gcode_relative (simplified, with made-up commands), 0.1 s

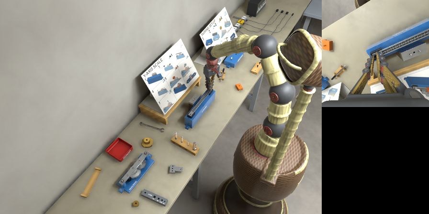R 498 -232 123, 0 -1 -100, 46 89 -1, 7. Base. Camera 13 1050 1472, 38 -54 -75, -86 -51 -7

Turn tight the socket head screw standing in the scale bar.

G91 G1 X-1.3 Y-1.2 Z0.0 A0.1 B0.0 C-12.5 S0.0
